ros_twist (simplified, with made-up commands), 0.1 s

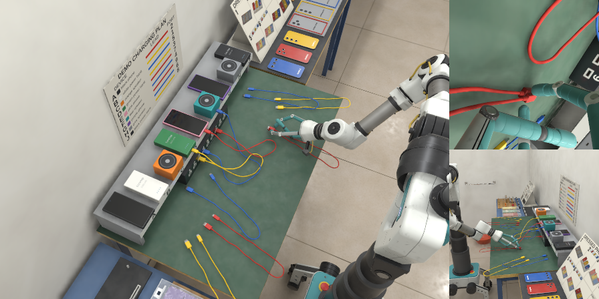R 494 -408 12, 81 -11 -58, 57 -8 82, 46, tips 0 53 154, 15 9 200, -15 8 200. Base. Camera 223 572 1385, 25 -49 -83, -90 -44 -1

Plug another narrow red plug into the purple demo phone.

twist: {linear: {x: -0.011, y: -0.002, z: -0.001}, angular: {x: 0.01, y: 0.06, z: 0.08}}
gripper: {position: 0.046}
thumb: {thumb_x: 0.000, thumb_y: 0.000, thumb_z: 0.000}
index: {index_x: 0.000, index_y: 0.000, index_z: 0.000}
middle: {middle_x: 0.000, middle_y: 0.000, middle_z: 0.000}
cmd_vel: {linear: {x: 0.000, y: 0.000}, angular: {z: 0.00}}
